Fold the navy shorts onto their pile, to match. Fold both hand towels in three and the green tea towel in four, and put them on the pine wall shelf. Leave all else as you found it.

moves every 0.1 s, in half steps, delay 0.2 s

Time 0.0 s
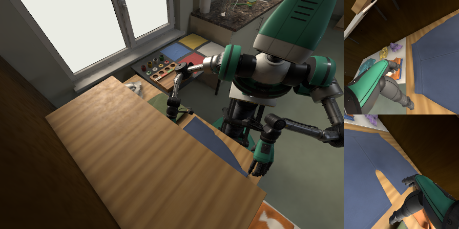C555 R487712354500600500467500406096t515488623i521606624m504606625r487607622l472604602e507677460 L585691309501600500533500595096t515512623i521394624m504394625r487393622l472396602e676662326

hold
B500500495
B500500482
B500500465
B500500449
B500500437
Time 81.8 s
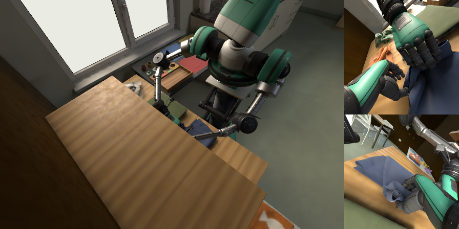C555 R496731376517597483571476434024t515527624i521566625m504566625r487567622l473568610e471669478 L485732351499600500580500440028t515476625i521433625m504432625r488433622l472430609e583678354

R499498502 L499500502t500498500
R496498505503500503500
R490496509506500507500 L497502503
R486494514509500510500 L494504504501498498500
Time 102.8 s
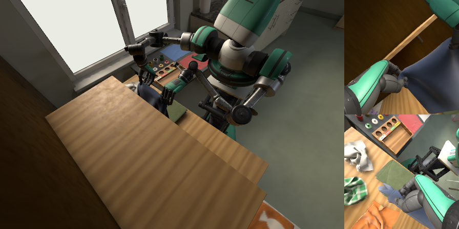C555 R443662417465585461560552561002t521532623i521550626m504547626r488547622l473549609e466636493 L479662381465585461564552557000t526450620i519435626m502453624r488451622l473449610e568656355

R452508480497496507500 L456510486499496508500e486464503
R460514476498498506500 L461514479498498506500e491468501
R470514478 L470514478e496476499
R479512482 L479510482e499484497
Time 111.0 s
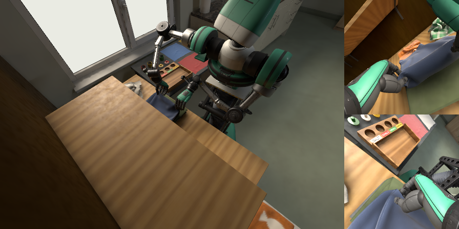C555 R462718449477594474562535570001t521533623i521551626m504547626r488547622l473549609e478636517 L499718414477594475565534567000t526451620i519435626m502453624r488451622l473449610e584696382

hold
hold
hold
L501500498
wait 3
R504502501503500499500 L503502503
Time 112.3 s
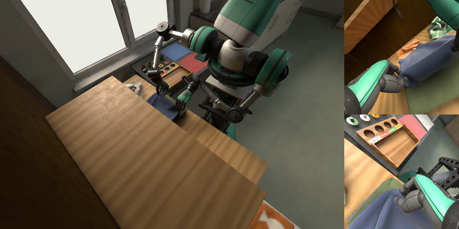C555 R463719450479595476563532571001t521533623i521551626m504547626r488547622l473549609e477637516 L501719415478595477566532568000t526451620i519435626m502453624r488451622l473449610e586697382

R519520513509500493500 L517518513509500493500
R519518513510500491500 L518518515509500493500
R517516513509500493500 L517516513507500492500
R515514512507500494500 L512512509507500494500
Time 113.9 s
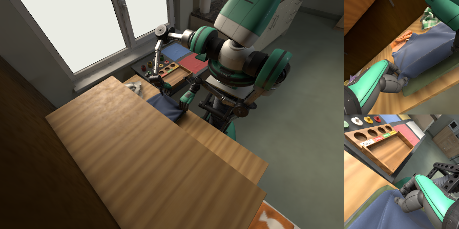C555 R470726455489599488565517574001t521533623i521551626m504547626r488547622l473549609e475640513 L507726420487598486569518570000t526451620i519436626m502453624r488451622l473449610e600706400

hold
R500502500
hold
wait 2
Rt500539479i497474486m501489492r500501500l499501500 Lt496472482i501528489m502507496r500498500l499499500
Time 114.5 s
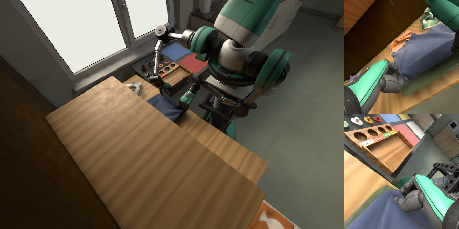C555 R470727455489599488565517574001t521533623i521551626m504547626r488547622l473549609e475640513 L507726420487598486569519570000t526451620i519436626m502453624r488451622l473449610e600706400

Rt497523491i499491495m500503498r499510501l497510502 Lt493490494i502515494m502496499r499488502l498490501
Rt494496500i500514500m500519500r499520501l498523502 Lt490519503i502496498m500480502r499479502l498480501
Rt494483501i500523500m500526501r499528500l500525500 Lt488533504i501487499m501468503r499477500l500478500
Rt494478501i499522499m500522499r501522499l501517499 Lt488535503i500486499m501474501r501485499
Rt497481501i499519499m500516499l500511498 Lt493526500i500488500m502485499r501491498l501491499
Rt499493500i500507499m500507499l501506499 Lt498508500i500496500m501497499r501494499l501493499
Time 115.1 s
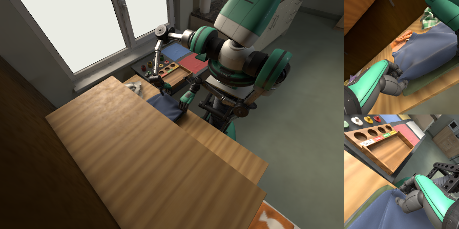C555 R470727455489599488565516574035t516522624i521571626m504572626r487574622l471574610e475640513 L507726421488598486569518570038t516478624i521425625m503425626r487428622l471426610e600706401

Rt500500501m500502500 Lt501499500i500500501
Rt500502500
Ri500499500 Li500501500m500501500r500499500
Rt500501500
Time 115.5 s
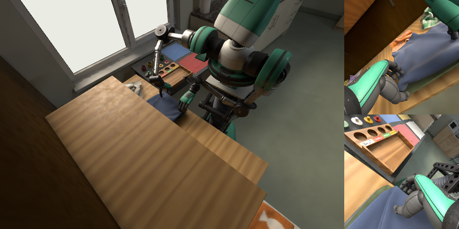C555 R470727455489599488565516574048t515515624i521579625m504578625r488578621l472580609e475640513 L507726421488598487569518570048t515485624i521422626m504422625r488422622l472420609e600706401

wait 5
R500488500501502498500 L501488498503500497500e491498495
R500476500503504497500 L499476497509502493500e483494489
R498462499507506494500 L498462495513504488500e470490482
R496454499508510490500 L496456494516506485500e463486478
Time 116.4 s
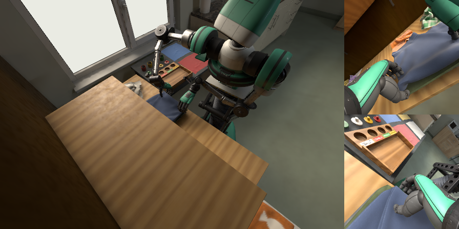C555 R470725455490599489566515573047t515516625i521578625m504578625r488578621l472580609e475640513 L507724420490599489570515570047t515485624i521422625m504422625r488422622l472420609e599705399

R494456498507520492500 L496460492513506488500e462484471
R491464495505530493500 L495466490507506492500e469484463
R489470494504536495500 L496472483503506497500e473484458
R484472492503536497500 L492472480501508498500e476482455
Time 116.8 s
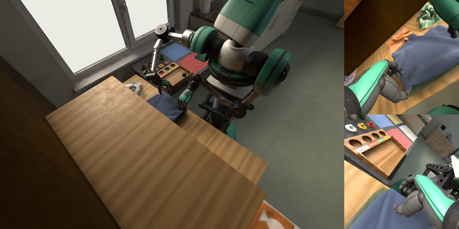C555 R469717455494600494574509567047t515516625i521578625m504578625r488578621l472580609e475639513 L507717419497600498573504568047t515485624i521422625m504422625r488422622l472420609e592702394

R481474489503536497500 L492476476501508498500e479480454
R477476487501536496500 L489478472501508498500e480478452
R476480485501538496500 L488480470503506499500e482476451
R474482484501538496500 L486482469503506499500e484476451
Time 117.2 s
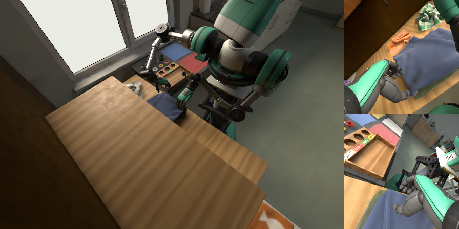C555 R466711453496600497589505546047t515516625i521578625m504578625r488578621l472580609e475638513 L505712415498600498577502564047t515485624i521422625m504422625r488422622l472420609e587698384

R475486482501536496500 L486486469503506499500e486474452
R475488482501536496500 L485490467501508498500e488472451
R478492479501536496500 L485492467501508498500e492472454
R478496479501536496500 L484494468500508500500e496480464
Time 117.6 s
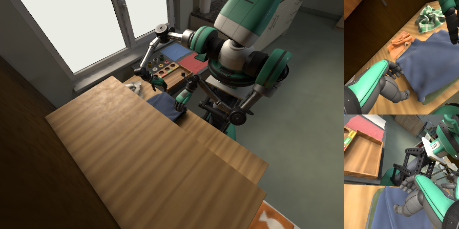C555 R461708450498600499598502521047t515516625i521578625m504578625r488578621l472580609e474638512 L502709409499600500579501561047t515485624i521422625m504422625r488422622l472420609e584693374

R480500480503536499500 L483498470502508501500e501488475
R480500480502538501500 L483500470500508500500
R481500478499538502500 L481500470500508500500
R479500477499536502500 L481500470500508500500
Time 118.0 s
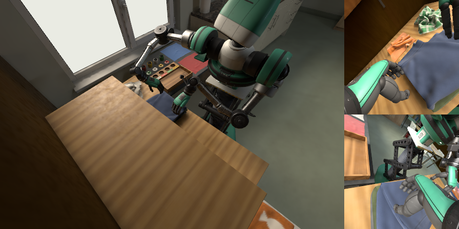C555 R456707446500600501600500495047t515516625i521578625m504578625r488578621l472580609e474639511 L499708403500600500583500556047t515485624i521422625m504422625r488422622l472420609e584690368

R478500475500536500500 L480500469500508500500
R478502475500536500500 L478502466500510500500
R478504475500538500500 L478502466500510500500
R478502475499538502500 L478500466501510503500
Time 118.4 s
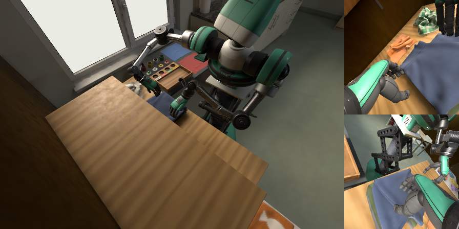C555 R451708440500600501594500466047t515516625i521578625m504578625r488578621l472580609e473640510 L494709395501600500587499550047t515485624i521422625m504422625r488422622l472420609e584688366

R476502474499536502500 L477500466499508502500
R476502472499536502500 L477502466500508500500
R474504471498536499500 L477504466500508500500
R473504471498538499500 L477504466500510500500
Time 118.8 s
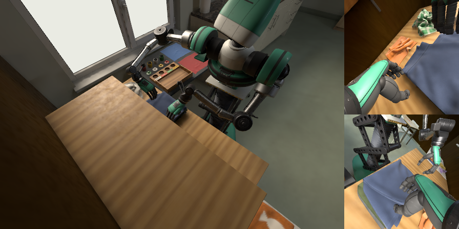C555 R447708436500600501584501446047t515516625i521578625m504578625r488578621l472580609e473640509 L490709389500600500589500545047t515485624i521422625m504422625r488422622l472420609e584687363

R473504471500538500500 L475502465499510502500
R473504471499536502500 L474502467499508502500
R473504471499536502500 L476504467500508500500
R473506469499536502500 L474504467500508500500e494484487
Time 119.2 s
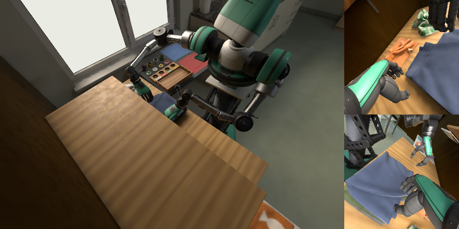C555 R441709430501600501567500426047t515516625i521578625m504578625r488578621l472580609e472641508 L485710382500600500592500539047t515485624i521422625m504422625r488422622l472420609e584685361

R471506468500538500500 L474504467501508503500
R472508466500538500500 L475506465499508502500
R471508464500538500500e491500484 L476506467500508500500
R474512460499536502500 L475510469500508500500
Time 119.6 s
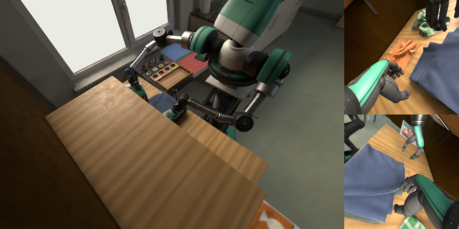C555 R436710423501600500545500411047t515516625i521578625m504578625r488578621l472580609e471642506 L480711375500600500594500534047t515485624i521422625m504422625r488422622l472420609e582682359

R471512457499536502500 L474512467499508502500
R474518456502536501500 L474514467499508502500
R473518452500538500500 L474516467502506501500
R474520450499536502500 L473518469502506501500
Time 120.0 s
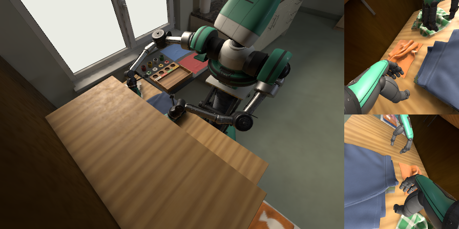C555 R430713415501600500521500402047t515516625i521578625m504578625r488578621l472580609e469644502 L475713369500600500596500528047t515485624i521422625m504422625r488422622l472420609e580679359

R476520455499534502500 L477516470499506502500
R481516461499530502500 L479514475499506502500
R483512470499522502500 L485510482
R489508479499514502500 L488506487500504500500
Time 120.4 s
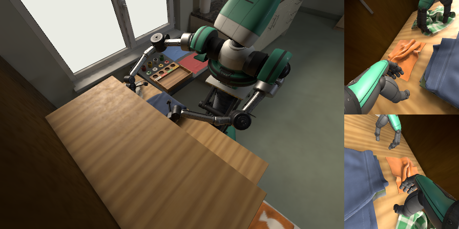C555 R425717405501600500496500400047t515516625i521578625m504578625r488578621l472580609e468646496 L469717362500600500597500524047t515485624i521422625m504422625r488422622l472420609e577677360

R493504489502508501500
L499502497
hold
R502500501
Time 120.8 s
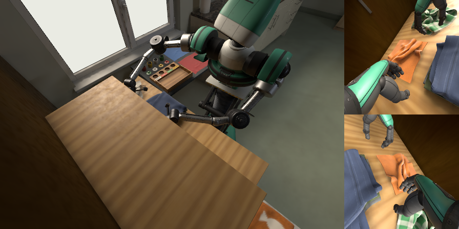C555 R422718402501600501487501401047t515516625i521578625m504578625r488578621l472580609e467647493 L467718360500600501598499521047t515485624i521422625m504422625r488422622l472420609e575676360

hold
R500512500e503528503 L499512502e498526510
R500530500e506564507 L499532502e496558522
R501546503e508588507 L501548503e497582526
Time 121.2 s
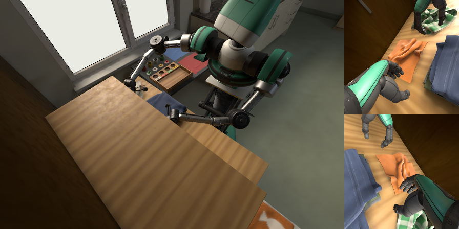C555 R422719402500600501487501401047t515516625i521578625m504578625r488578621l472580609e467649494 L467719360500600501598500521047t515485624i521422625m504422625r488422622l472420609e575677361

R498540499e508586507 L501542498e495578524
R498524499499500502500e509572505 L499526497e493562523
R498504499e509550504 L501506498e493534523
Re506524500
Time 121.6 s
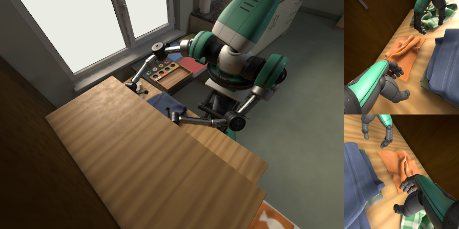C555 R423728402501600501487501401047t515516625i521578625m504578625r488578621l472580609e469665495 L467728360500600501598499521047t515485624i521422625m504422625r488422622l472420609e574692366

L501494503
hold
hold
R499500497500496500500t500503500i500497500m500496500r500497500l500497500 L498500499t500497500i500503500m500503500r500503500l500503500
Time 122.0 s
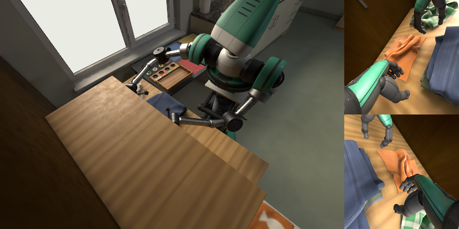C555 R423727402500600500486500401047t515516625i521578625m504578625r488578621l472580609e469668495 L468727360500600501598500521047t515485624i521422625m504422625r488422622l472420609e574694368

R500500496500490500500t500505500i500495500r500495500l500496500 L496500499t500495500i500505500m500505500r500504500l500505500e499492491
R500500489500484500500t500504500m500496500r500496500 L493500497500502500500r500504500e497486486
R499500485498480499500t500504499i500499500 L492500493t500496500i500502500m500501500e495484485
R496500482500474500500t501511498i500495499m500497499 L489502494500504500500t501487498i500506499m500503499e493484489
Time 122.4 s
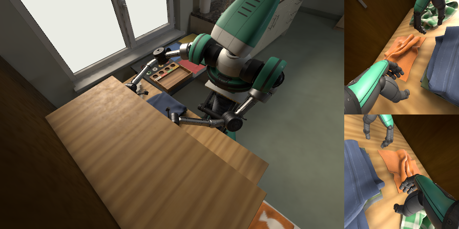C555 R422727401500600501491501400041t515519625i521575625m504574625r488575621l473577609e469670493 L467727360500600500598500521041t515481624i521425625m504426625r488425622l472423609e573692366

R496500482500472500500t500501500i500499500m500499500 L488502493499504502500t500499500i500501500m500501500e492482488
R498502482500470500500t500498500m500501500 L486504493499504502500i500499500m500500501e491482490
R498502482498470499500i500502501 L486502493500504500500t499506501m500499500e488482491
R498502482497468501500m500501500 L484504496500504500500m500499500e487482495
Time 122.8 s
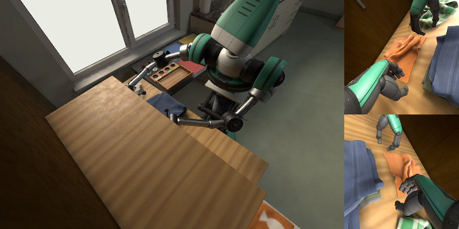C555 R422727397500600501509500400032t515525624i521571625m504572625r488574621l473576609e468673485 L464727358500600500598500519031t516474623i521429625m504428625r488426622l472424609e572689364

R498504482499470502500 L484504496500504500500e487482495
R498504482500470500500t500499501 L484504496500504500500e488480498
R500506483500470500500 L487506495500504500500e488480498
R500504483500470500500 L485506494499504502500e487480500
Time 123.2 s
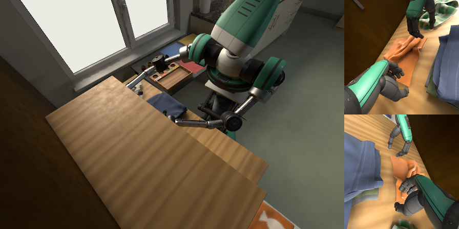C555 R422728393500600500533500406038t515521624i521573626m504573625r488574621l473576609e467674476 L461729357500600500599500516037t515479624i521427625m504427625r488426622l472424609e569685363

R499508485500470500500 L485508494499504502500e485482501
R499512485500470500500 L482512496e483482506
R499518485500470500500 L482518497e479482509
R501522485500472500500 L484518498500500500500e481480512
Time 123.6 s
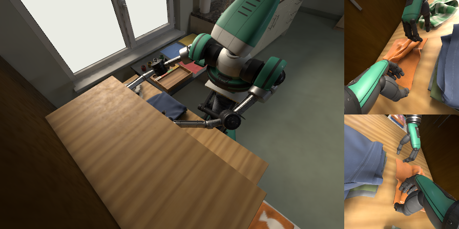C555 R422730390501600499550499414038t515520625i521573626m504573625r488574621l473576609e467673464 L458730356500600500599500513037t515479624i521427625m504427625r488426622l472425609e566681364

R502524488500476500500 L488520498e483484511
R502520490499482502500 L490514498e486486510
R500514494501488503500 L494512500e489490507
R501506498502494501500 L496504500e495494502
